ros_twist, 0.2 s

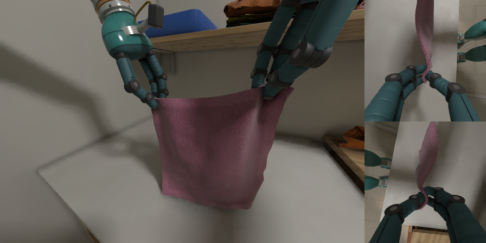R 396 7 1054, 10 20 -97, 96 24 15, 0, tips 0 -7 147, 12 6 147, -12 6 148. L 391 202 1011, 6 -36 -93, -100 3 -7, 0, tips 0 6 147, 12 -7 148, -12 -7 148. Base. Head 26 24. Camera 191 40 1075, 82 40 -41, 43 -90 0

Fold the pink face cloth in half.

right_twist: {linear: {x: -0.015, y: 0.001, z: -0.028}, angular: {x: 0.05, y: 0.07, z: -0.45}}
right_gripper: {position: 0.000}
right_thumb: {thumb_x: 0.000, thumb_y: 0.000, thumb_z: 0.000}
right_index: {index_x: 0.000, index_y: 0.000, index_z: 0.000}
right_middle: {middle_x: 0.000, middle_y: 0.000, middle_z: 0.000}
left_twist: {linear: {x: -0.021, y: 0.024, z: 0.029}, angular: {x: 0.25, y: -0.05, z: 0.05}}
left_gripper: {position: 0.000}
left_thumb: {thumb_x: 0.000, thumb_y: 0.000, thumb_z: 0.000}
left_index: {index_x: 0.000, index_y: 0.000, index_z: 0.000}
left_middle: {middle_x: 0.000, middle_y: 0.000, middle_z: 0.000}
cmd_vel: {linear: {x: 0.000, y: 0.000}, angular: {z: 0.00}}
head: {pan: 0.00, tilt: 0.00}
